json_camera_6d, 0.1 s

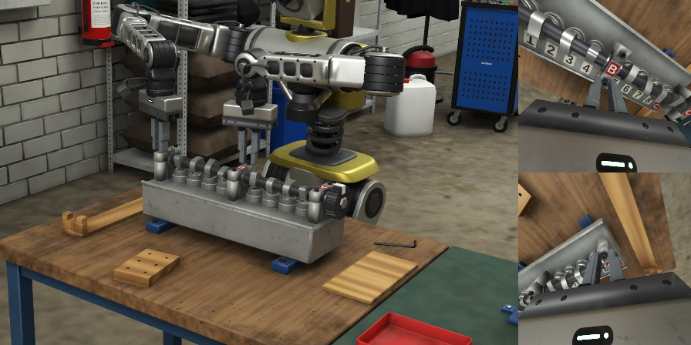R -224 -61 1928, -4 95 31, -62 -27 73, 15. L -23 -33 1864, -4 95 31, -95 -13 27, 15. Base. Camera 738, 4 -95 -31
{"right": {"position": [-0.224, -0.061, 1.928], "rotation": [-0.780, 0.168, -0.603, -0.625, -0.268, 0.733], "gripper": 0.015}, "left": {"position": [-0.023, -0.033, 1.864], "rotation": [-0.297, 0.284, -0.912, -0.954, -0.126, 0.272], "gripper": 0.015}, "base": [0.000, 0.000, 0.000]}

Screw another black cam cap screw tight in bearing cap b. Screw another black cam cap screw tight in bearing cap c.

{"right": {"position": [-0.224, -0.061, 1.928], "rotation": [-0.396, 0.278, -0.875, -0.918, -0.157, 0.365], "gripper": 0.015}, "left": {"position": [-0.023, -0.033, 1.864], "rotation": [0.191, 0.313, -0.930, -0.981, 0.024, -0.193], "gripper": 0.015}, "base": [0.000, 0.000, 0.000]}
